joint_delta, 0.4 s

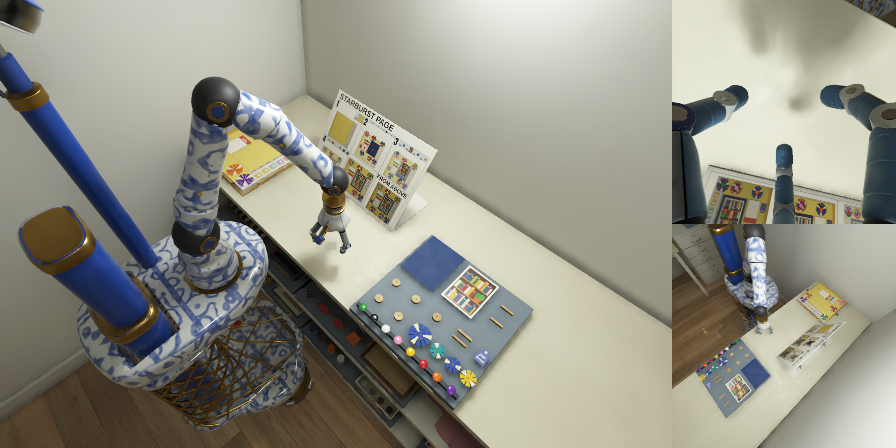R joints -3 20 -34 127 17 39 -124, 376 -159 71, 0 0 -100, 16 99 0, 70, tips 0 -43 147, 38 22 146, -37 22 146. Torso joints 487. Base. Camera -74 -631 983, 43 44 -79, 72 -70 0

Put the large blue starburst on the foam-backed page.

R644576487396544544398501t500500500i500500500m500500500 B500500500
